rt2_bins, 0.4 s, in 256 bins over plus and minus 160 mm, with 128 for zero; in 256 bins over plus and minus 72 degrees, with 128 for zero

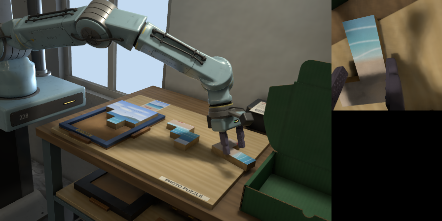R 802 142 51, 36 -9 -93, -23 -97 0, 54. Base. Camera 1070 -578 456, -51 77 -38, 82 57 8

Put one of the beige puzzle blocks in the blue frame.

0 128 130 121 128 128 128 204 128 128 128
